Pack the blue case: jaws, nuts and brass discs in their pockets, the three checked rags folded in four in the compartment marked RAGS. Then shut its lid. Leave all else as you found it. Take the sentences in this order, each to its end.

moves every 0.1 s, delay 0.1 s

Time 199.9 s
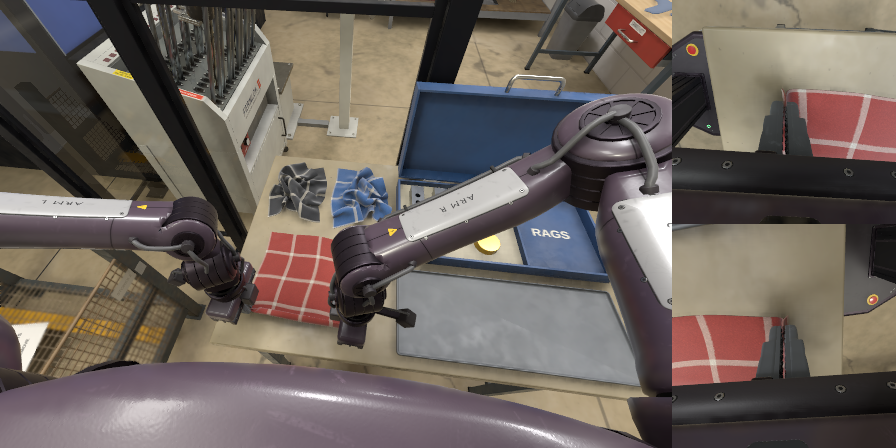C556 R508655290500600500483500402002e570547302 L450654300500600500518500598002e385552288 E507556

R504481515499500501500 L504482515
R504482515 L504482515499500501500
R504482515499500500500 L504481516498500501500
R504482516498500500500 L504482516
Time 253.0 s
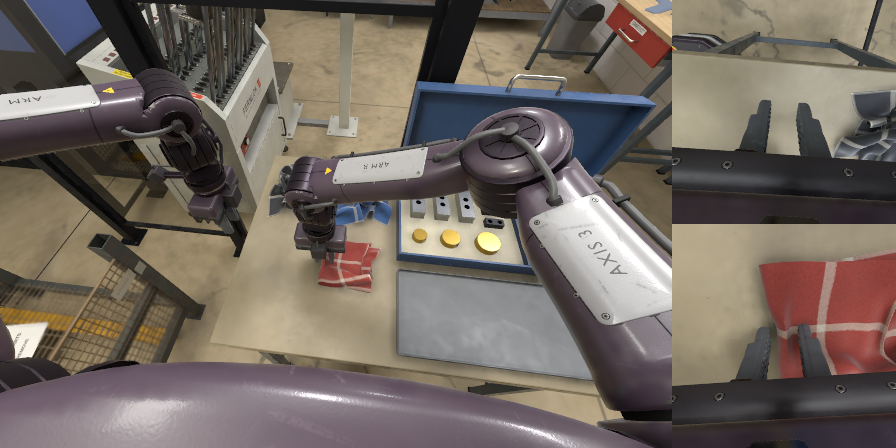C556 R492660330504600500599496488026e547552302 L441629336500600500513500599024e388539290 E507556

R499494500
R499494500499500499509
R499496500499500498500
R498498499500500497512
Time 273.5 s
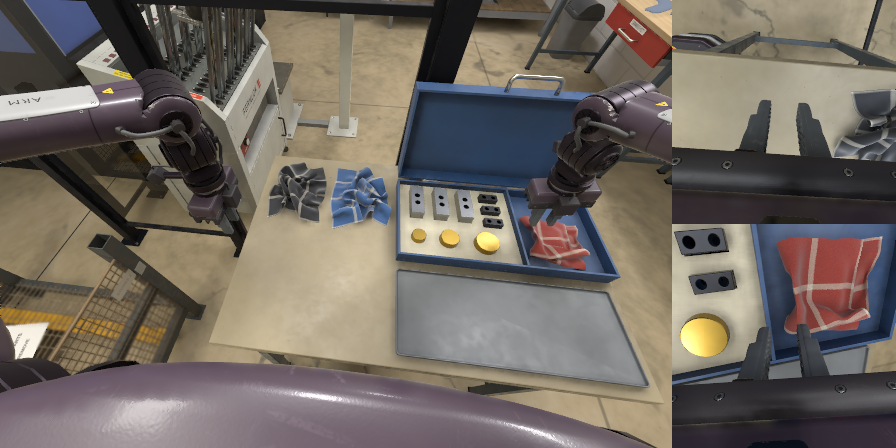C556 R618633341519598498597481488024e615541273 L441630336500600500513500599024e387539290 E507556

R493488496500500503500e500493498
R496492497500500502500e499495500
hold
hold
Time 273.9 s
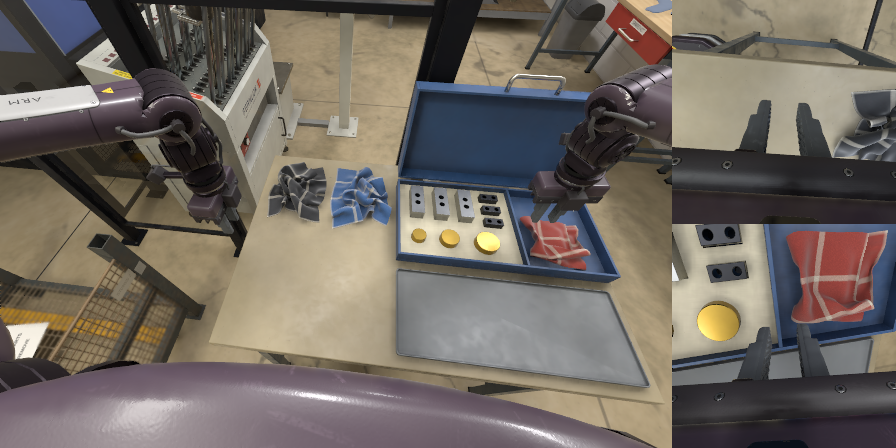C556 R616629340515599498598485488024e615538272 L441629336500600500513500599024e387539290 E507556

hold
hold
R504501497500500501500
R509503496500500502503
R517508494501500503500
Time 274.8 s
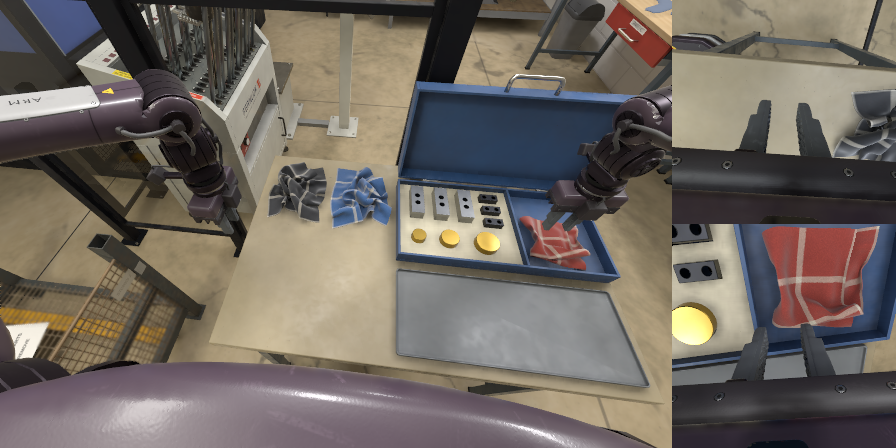C556 R630636336507600499599492487035e619543266 L441630336500600500513500599024e387539290 E507556

R538520488501500506500
R526520491501500504500
R512520494
R503518495
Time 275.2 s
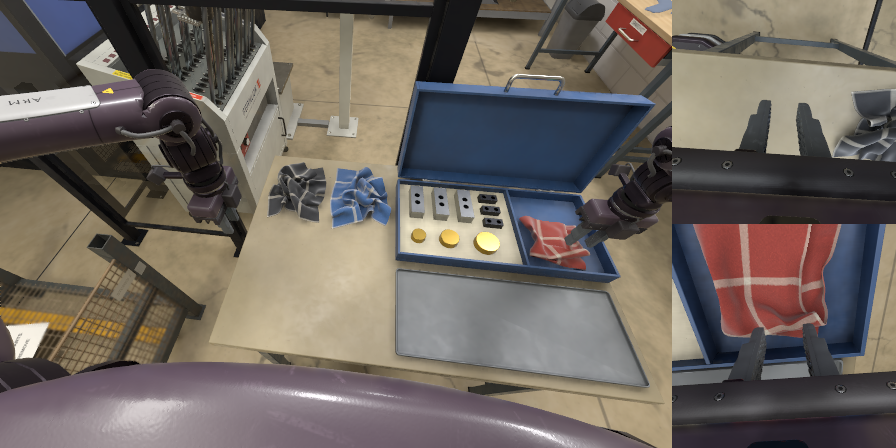C556 R643646332500600500599500487035e619549267 L441629336500600500513500599024e387539290 E507556

R500516493
R500514491500500500500
R500512491
R499510493
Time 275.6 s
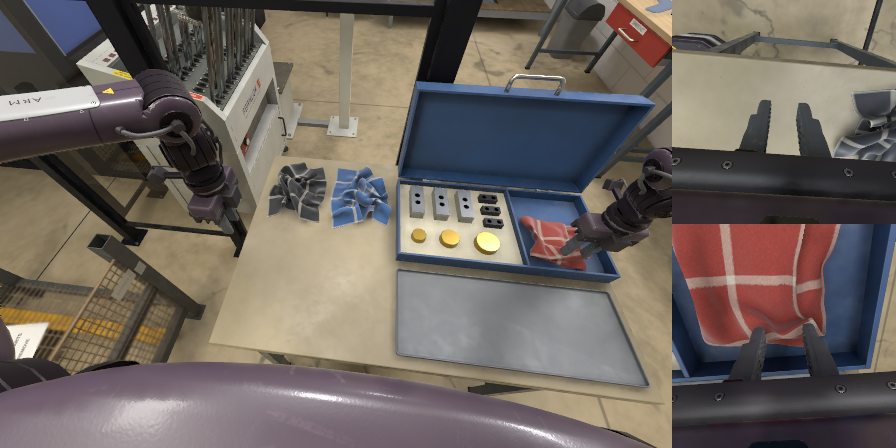C556 R645653329500600500599500488035e620552266 L441630336500600500513500599024e387539290 E507556

R499508495
R499507496
R499506497
R499504497
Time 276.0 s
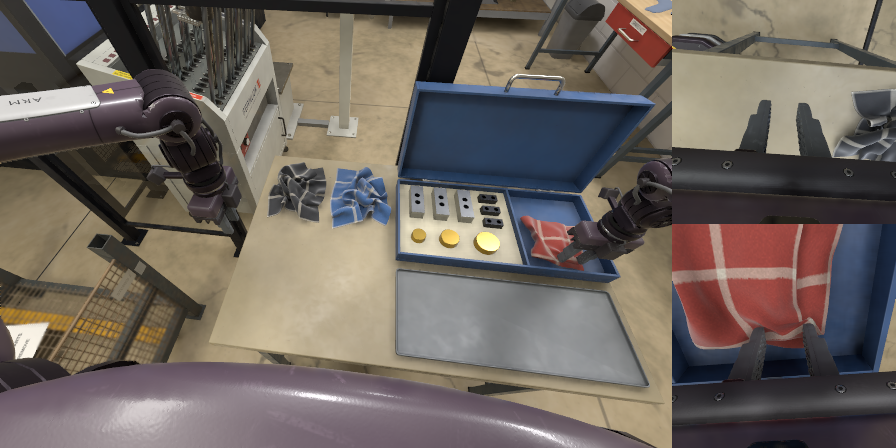C556 R645657328500600500599500488035e620553265 L441630336500600500513500599024e387539291 E507556

hold
R499501498
hold
hold
R499498498
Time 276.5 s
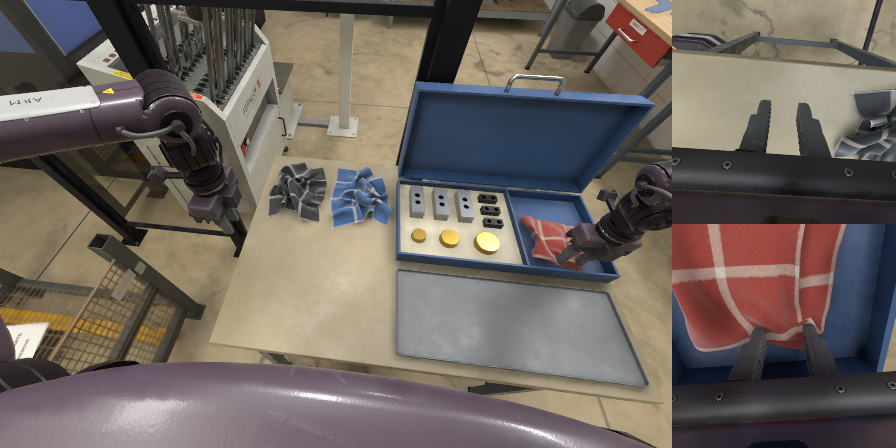C556 R645658328500600500599500488035e621553265 L441630337500600500513500599024e388539291 E507556

R499495498
R499489499
R499482500
R496478505
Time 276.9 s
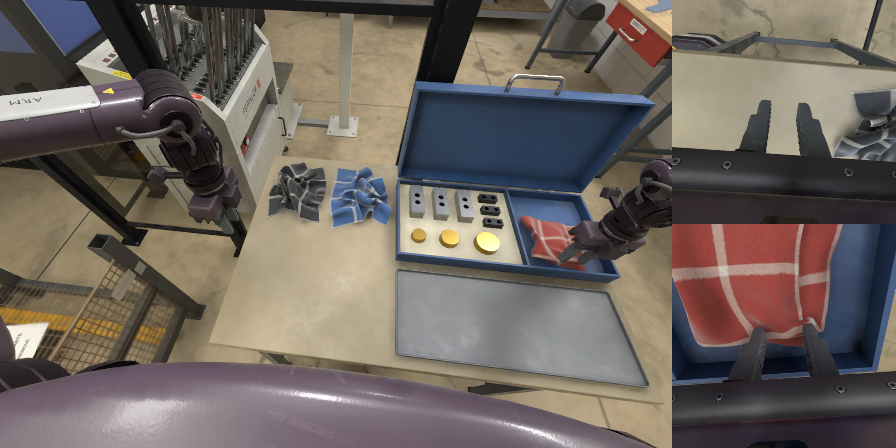C556 R644654328500600500599500487035e621551264 L441630336500600500513501599024e387539290 E507556

R492478512
R486485523
R482494531
R482501531
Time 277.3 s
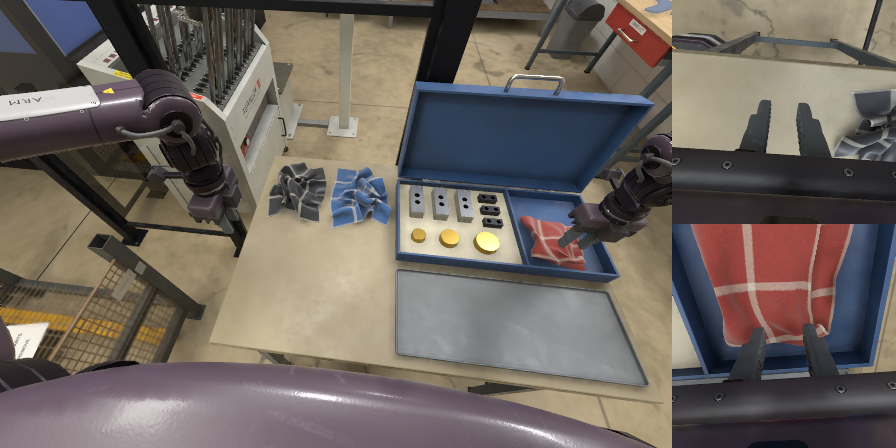C556 R639647338500600500599500488035e616550272 L441629337500600500513500599024e387539291 E507556

R485506524
R489511512
R493514503
R494513499
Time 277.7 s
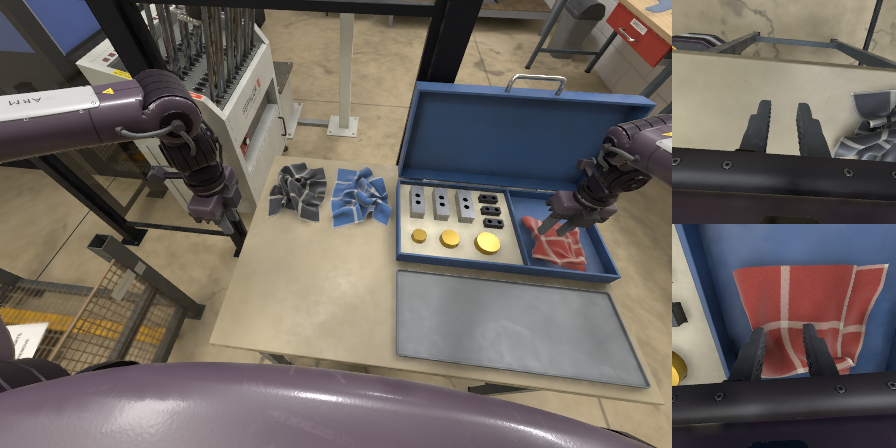C556 R635652345500600500599500487035e610554279 L441630336500600500513500599024e387539290 E507556

R492511499
R493509499
R494507499
R496506499
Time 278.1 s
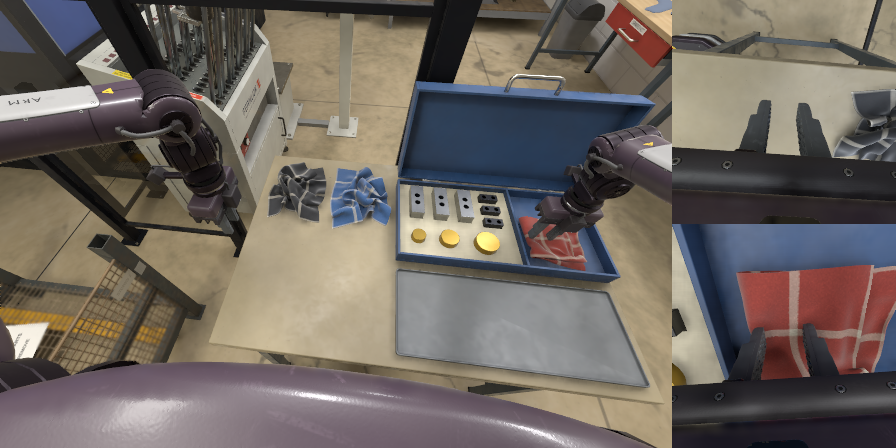C556 R632657345500600500599500488035e609556280 L441630336500600500513500599024e387539290 E507556

R498506498
R498503498
R498502498
hold
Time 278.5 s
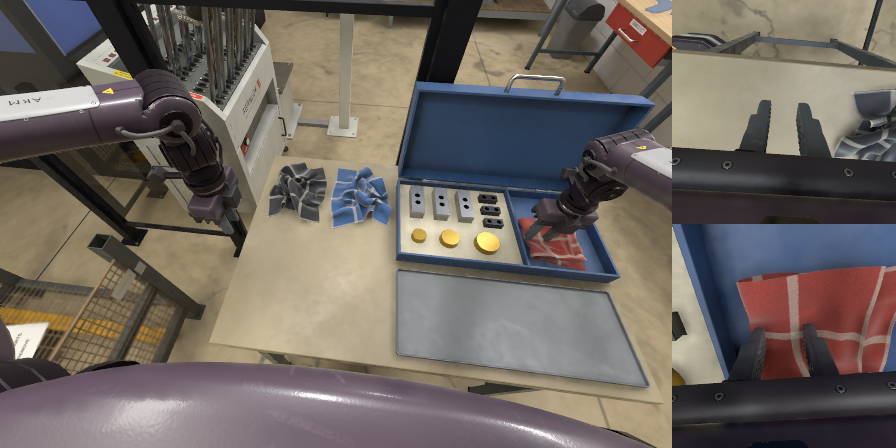C556 R632658345500600500599500487035e609557281 L441630336500600500513500599024e388539291 E507556

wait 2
R499499498
R498496498
R499490498
R499482498e501488500
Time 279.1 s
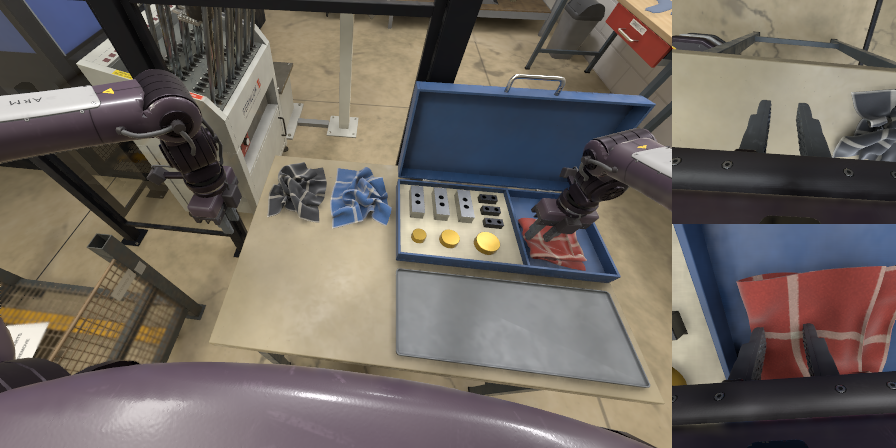C556 R631657345500600500599500488035e609556279 L441630336500600499513501599024e387539290 E507556

R497476498500499500500
R494473497
R487471495
R478469493
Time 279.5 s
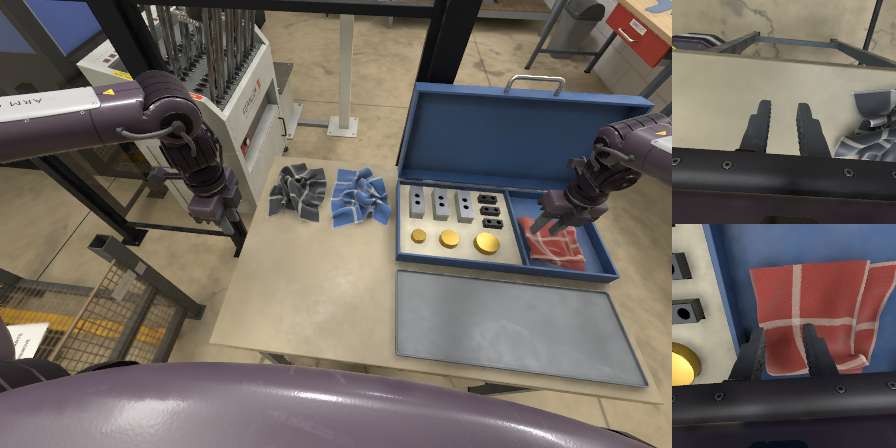C556 R630647345500600500599500488035e613548276 L441630336500600500513500599024e387539290 E507556

R471471491
R468474489
R470477490
R474480491
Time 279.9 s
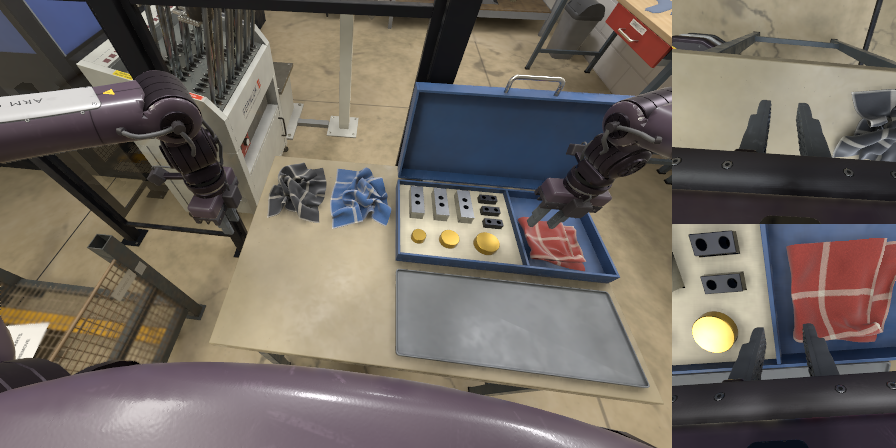C556 R617635341500600500599500489035e617542270 L441630336500600500513500599024e387539291 E507556

R478484493
R483488495
R488492496e497495503
R492494496e497492502
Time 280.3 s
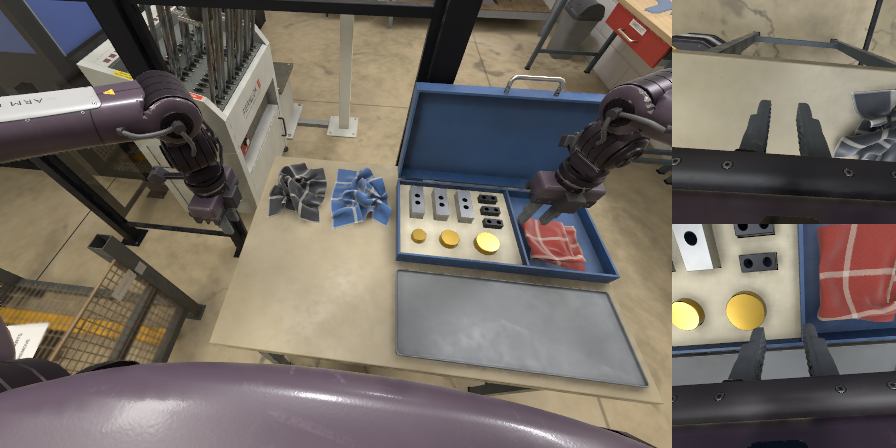C556 R609629339500600500599500488035e618540268 L441630336500600500513500599024e387539291 E507556

hold
hold
hold
hold
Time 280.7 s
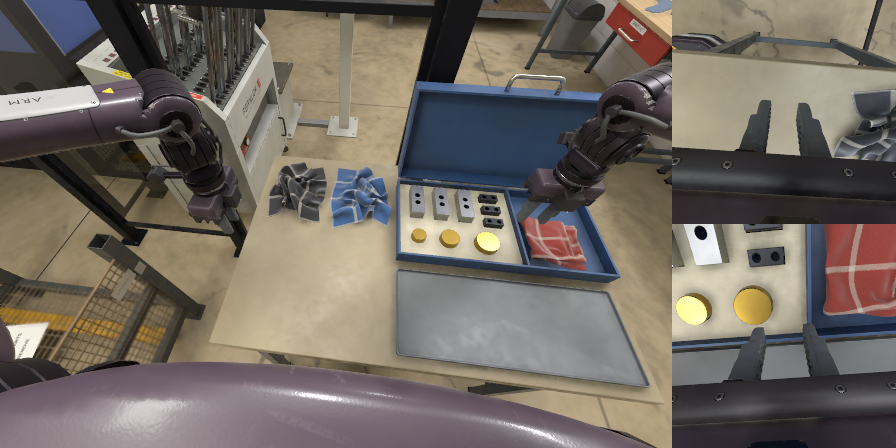C556 R607627338500600500599500488035e618538268 L441629336500600500513500599024e387539290 E507556

R499499499
hold
hold
R499499499
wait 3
R497499499500503500500 L502500500501499499500
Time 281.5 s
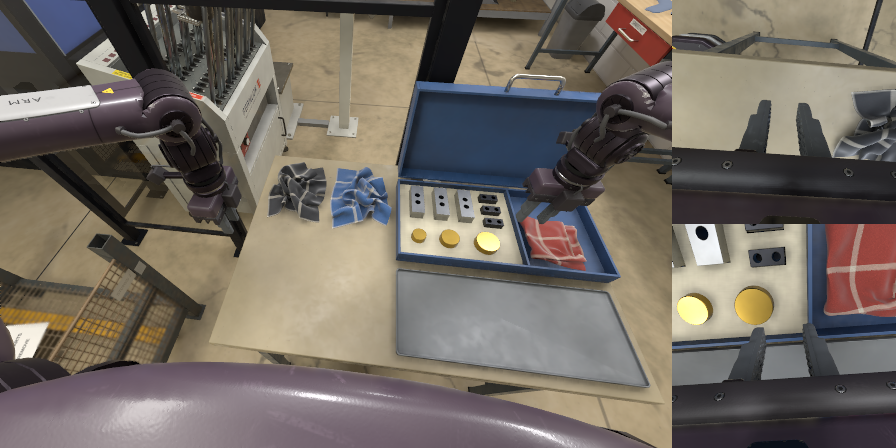C556 R607627339500600500599500488035e618538268 L441629336500600500513500599024e387539290 E507556

R495500500500505500500 L506501501
R491500501500508500500 L510502503500498500500
R488500502500511500503 L513503505
R486501502500514500500e494498509 L517504506500498500500e516497515
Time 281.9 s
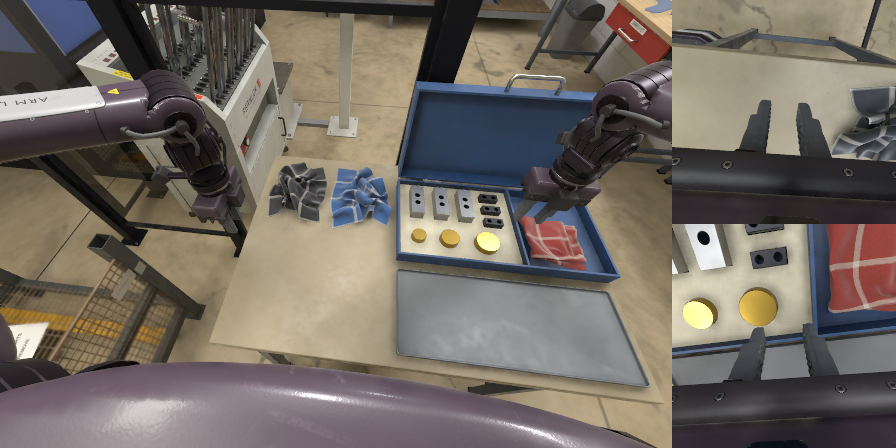C556 R604627339500600500598500479035e617539269 L444630338500600500511500599024e390539294 E507556

R484501502500516500500e492495510 L519505507500497500503
R482500503500517500500 L520505507500497500500
R482501503500517500493 L521505507500497500500
R482501502500517500500 L521505507500497500500
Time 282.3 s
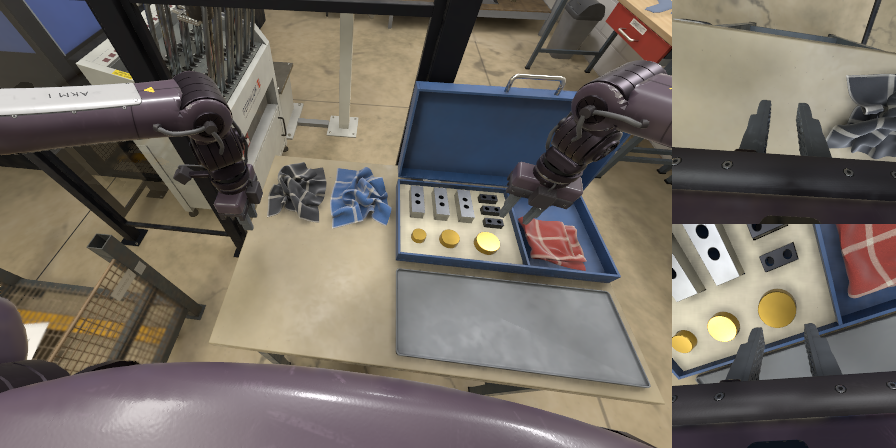C556 R597628341500600500589500455038e615538272 L453633341500600500507500600024e398539300 E507556

R482501503500517500500 L521505507501497500503
R482501503500517500500e491499511 L520504507501497500503
R482500502500517500497e490496511 L520504508500497499503
R482500503501517500500e490497511 L520505508500497499496
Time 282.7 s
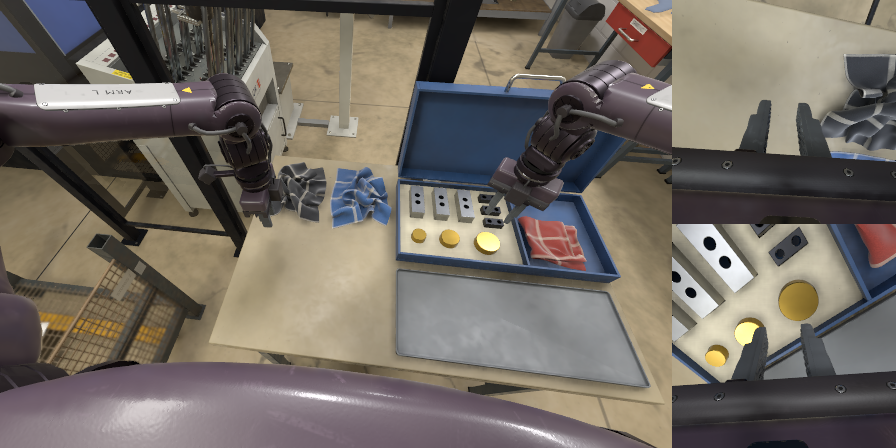C556 R589629343500600500575500433030e612538276 L462635345500600500502500600027e406540306 E507556

R483501502500517500500 L520506507500497500500
R482501503500517500500 L521505508501497500500
R482501503500517500500 L521504508501497500505
R482500503500517500500e489500511 L520504507500497500500
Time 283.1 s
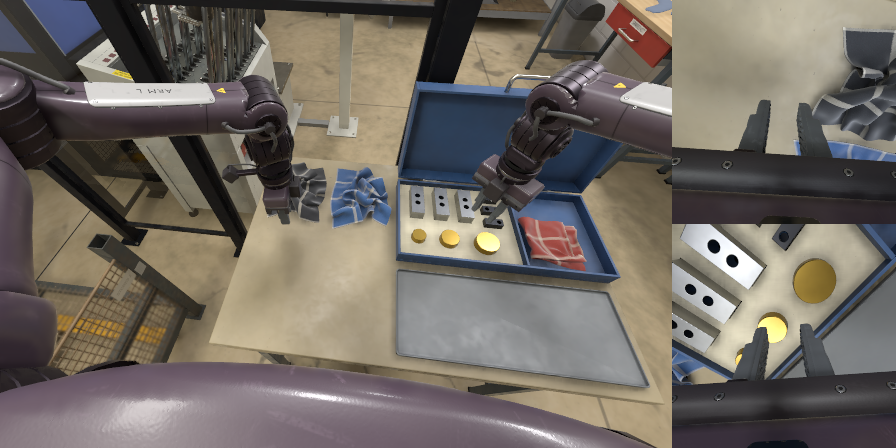C556 R581630344500600500554500416030e609539279 L471638349500600500497500600022e415542310 E507556

R483500502500517500497e488497511 L520505507500497500500
R482500503500517500507e488499511 L520505507501497500500
R482501503500517500500e488501511 L520504507501497499500
R482501503500517500500e488503511 L520505508500497499500
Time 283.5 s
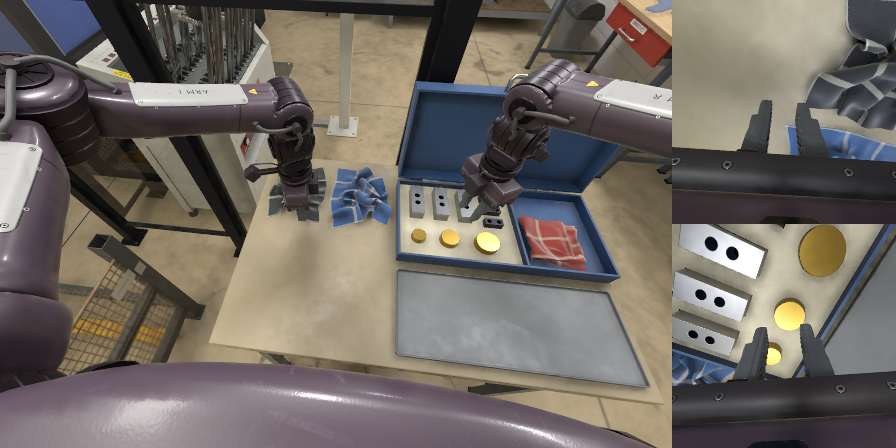C556 R574630346500600500530500405030e604538283 L481640353500600501492499600022e424544314 E507556

R482501503500517500505 L520505508500497500503
R483501502500517500500e487502511 L520505507500497500500
R483501502500517500500e487499510 L520505507501497500500
R483500503500517500500e487501510 L518506506501497500500
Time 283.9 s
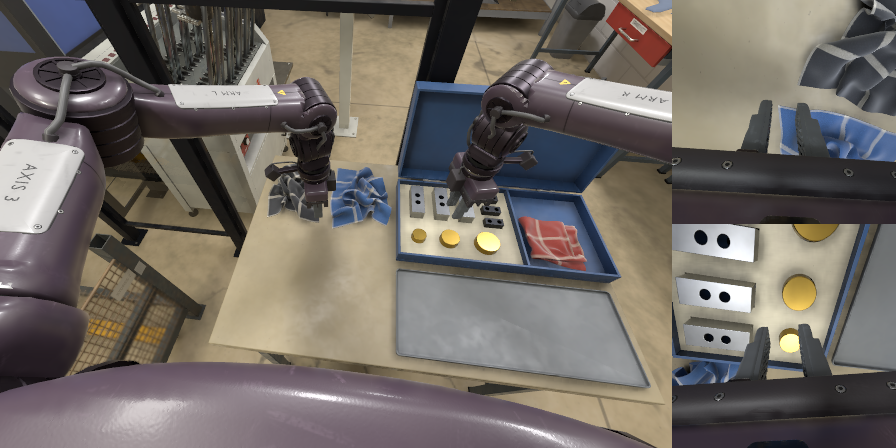C556 R566631348500600500504500400026e600538287 L490643356500600500488500599025e434547316 E507556

R485501502500517500500e487503510 L516507506500498500496
R486501503500516500500e488505509 L514509505500498500500
R486501503500515500500 L512513504
R486502503500513500500 L508517503501499500506
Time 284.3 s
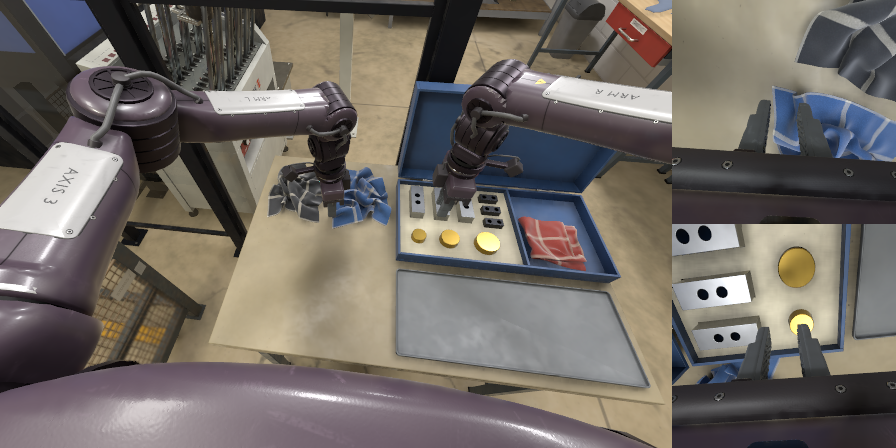C556 R560632350499600500479499402025e596539290 L497647359500600500484500599025e443551316 E507556

R488503504500511500503e486502509 L505518501
R490503504500508500500e486497508 L501518499
R493501503501507499500 L500517499
R494501501501506500500 L499514499
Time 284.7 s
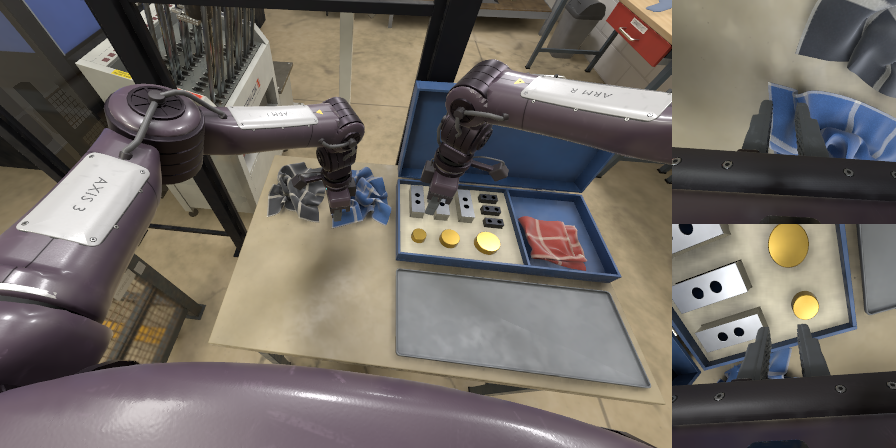C556 R555633352500600500464499407025e592539292 L499655360500600501484499599021e447556316 E507556

R496502500500505500503 L499510498
R498501501500503500503 L500507499
R498500500500502500495 L500504499
hold
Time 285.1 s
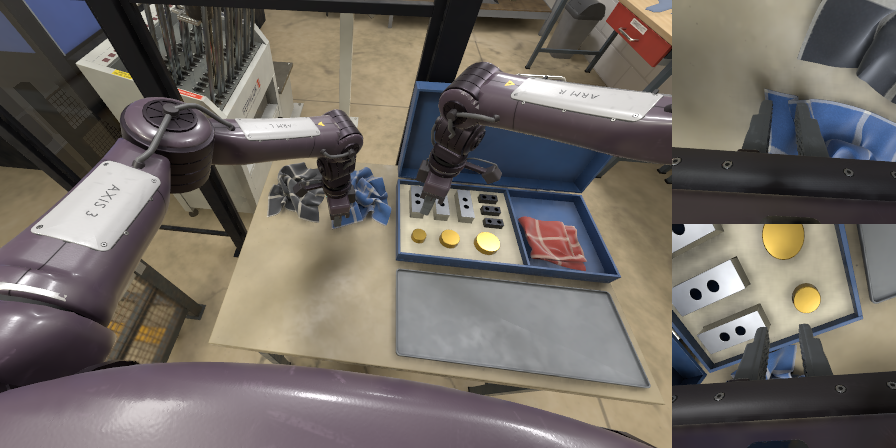C556 R554634353500600500458500409026e591540293 L499660360500600501484499599021e448558316 E507556

L498500498
hold
hold
L500499499
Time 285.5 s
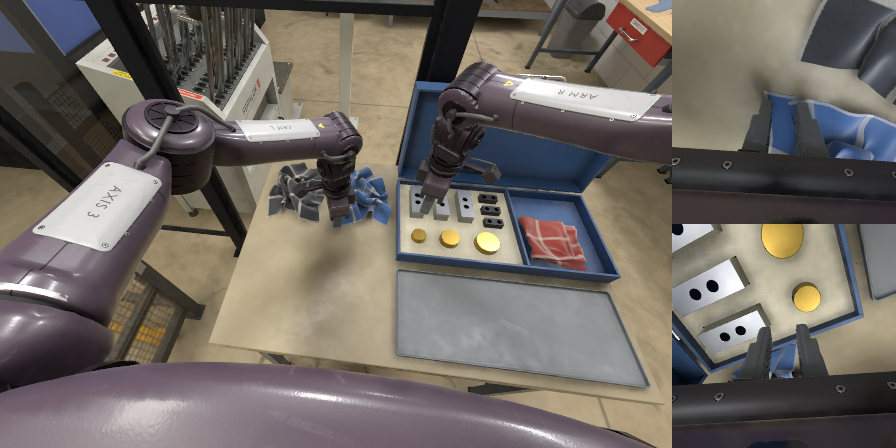C556 R554634353500600500457500410023e591540293 L499660360500600501484499599021e448558316 E507556

hold
hold
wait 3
L498499499
hold
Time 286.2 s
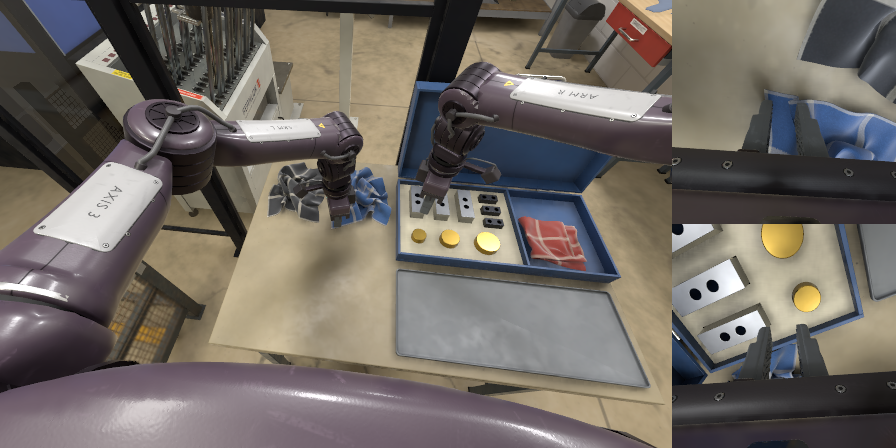C556 R554634353500600500457500410023e591540293 L499660360500600501484499599021e448558316 E507556

hold
L499499498
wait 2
L499501499
L499503500
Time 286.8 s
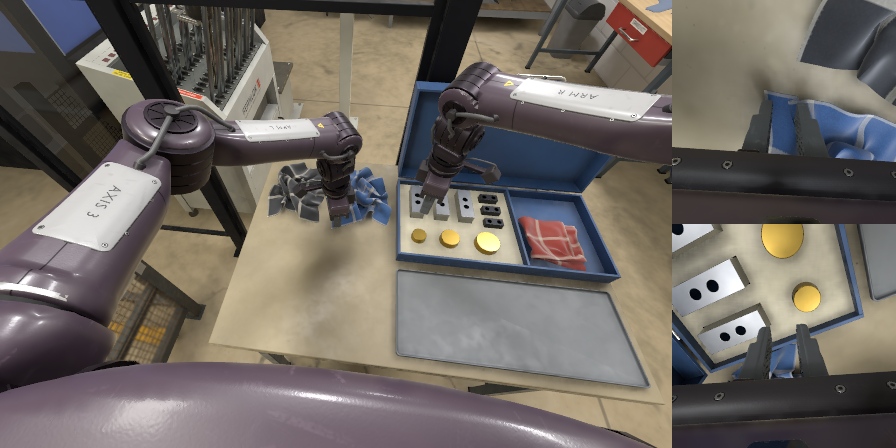C556 R554634353500600500457500410023e591540293 L499660360500600501484499599021e448558316 E507556

L499501500
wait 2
L499500498
hold
L499500498500500500520
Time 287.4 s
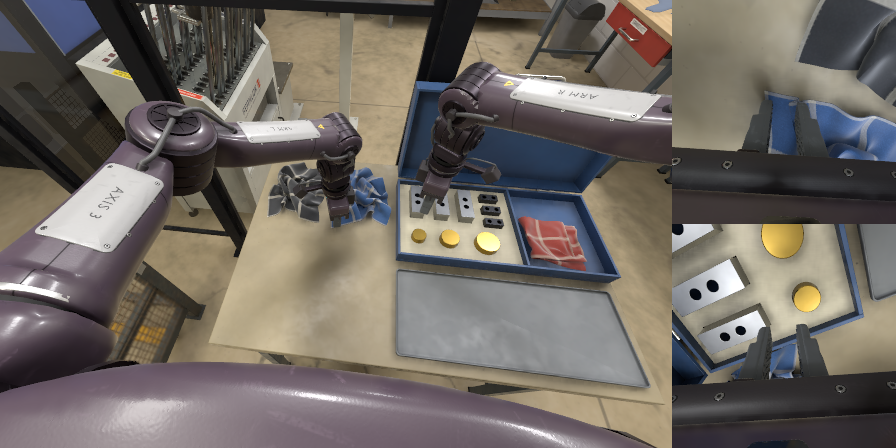C556 R554634353500600500457500410023e591540293 L499661361500600501484499599021e448559316 E507556

L499500499
hold
L499500498
L499501498
hold
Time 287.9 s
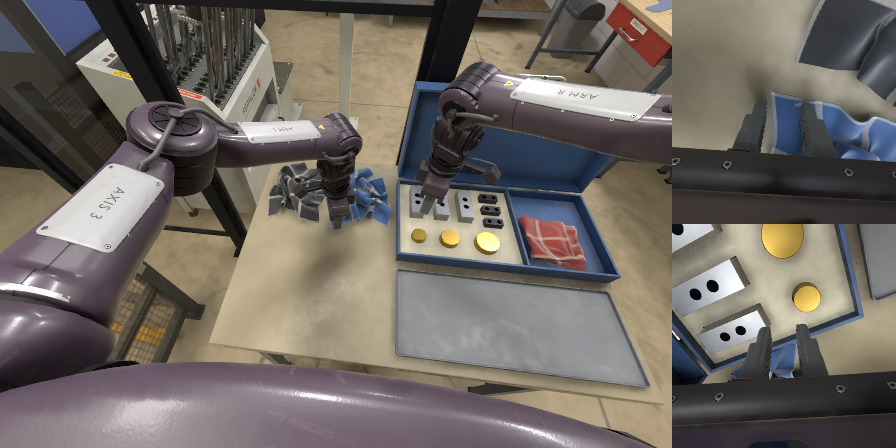C556 R554634353500600500457500410023e591540293 L499661361500600501484499599041e448559316 E507556

L499500499
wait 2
L499497499
L499494499500500500494
L498494502
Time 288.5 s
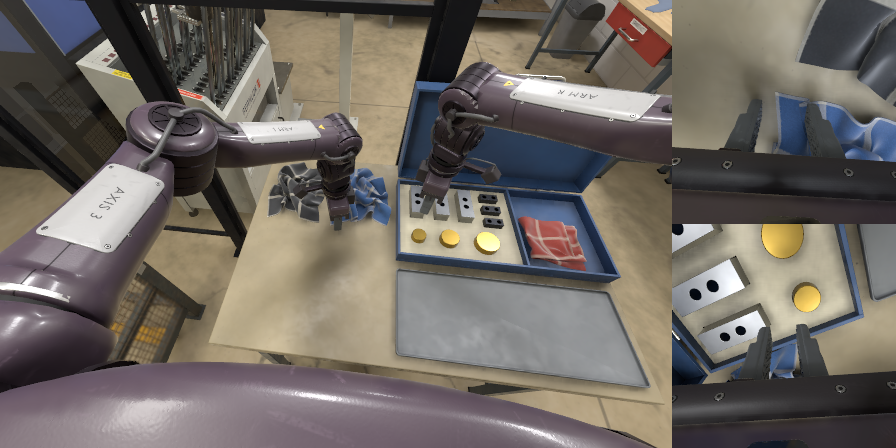C556 R554634353500600500457500410023e591540293 L499660361500600501484499599041e448558316 E507556

L498495506500500499488
L498497508499500499500
L498499507
L498501503
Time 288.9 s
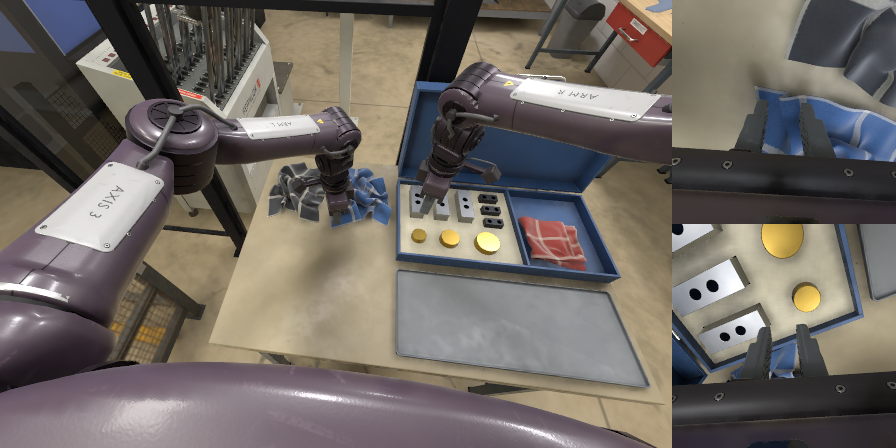C556 R554634353500600500457500410023e591540293 L498659364501600500483500599029e450558316 E507556

L499502500
L499503499
L499503498
hold
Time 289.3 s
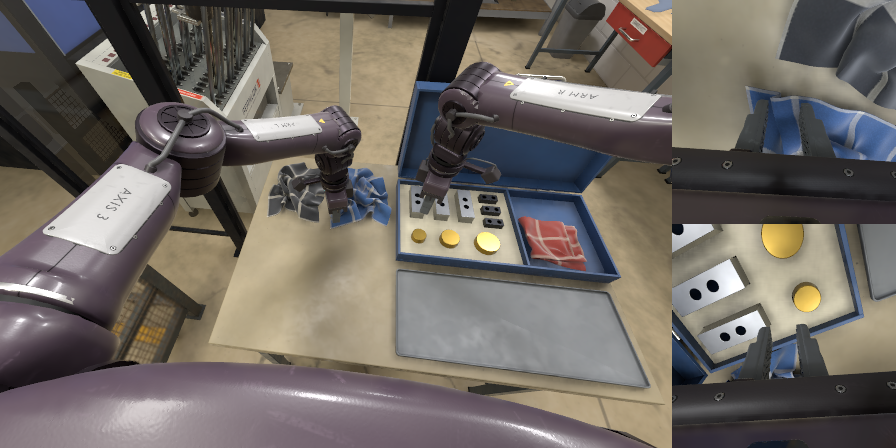C556 R554634353500600500457500410023e591540293 L498660365501600500484500599029e451559315 E507556

hold
hold
L499500499
L499502498
L499504498
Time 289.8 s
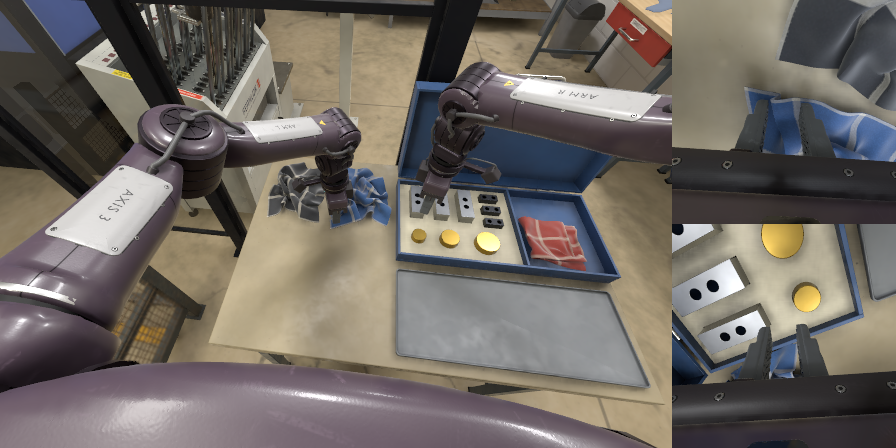C556 R554634353500600500457500410023e591540293 L498661365501600500484500599029e451560315 E507556

L499503498
hold
hold
hold
L499502498
